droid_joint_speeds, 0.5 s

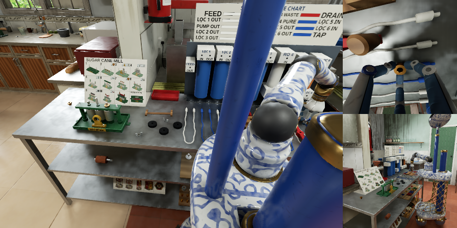R joints 31 75 -33 50 36 62 -19, 508 -438 23, 0 -1 -100, 77 -64 0, 22, tips 0 -18 146, 16 10 146, -18 10 146. Torso joints 581. Base. Camera -345 244 649, 80 8 -59, 10 -99 0

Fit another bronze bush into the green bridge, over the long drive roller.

[-0.05, -0.18, -0.10, 0.07, 0.02, 0.15, -0.03, 0.95, 0.000, 0.000, 0.000, 0.000, 0.000, 0.000, 0.000, 0.000, 0.000, 0.000, 0.000, 0.000, 0.000]
